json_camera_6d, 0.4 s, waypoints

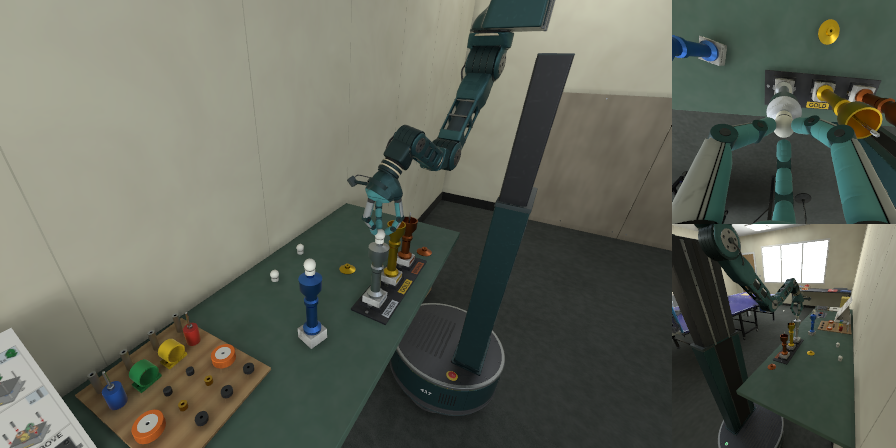R 123 10 879, -1 88 47, 84 -25 48, 23, tips 0 -20 152, 17 10 152, -17 10 152. Base. Camera 697, 1 -88 -47
{"arm": {"position": [0.123, 0.010, 0.879], "rotation": [-0.543, -0.400, 0.738, 0.840, -0.246, 0.484], "gripper": 0.023, "thumb": [0.000, -0.020, 0.152], "index": [0.017, 0.010, 0.152], "middle": [-0.017, 0.010, 0.152]}, "base": [0.000, 0.000, 0.000]}

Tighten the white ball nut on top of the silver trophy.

{"arm": {"position": [0.123, 0.022, 0.886], "rotation": [-0.511, -0.409, 0.756, 0.859, -0.233, 0.455], "gripper": 0.023, "thumb": [0.000, -0.020, 0.152], "index": [0.017, 0.010, 0.153], "middle": [-0.018, 0.010, 0.152]}, "base": [0.000, 0.000, 0.000]}
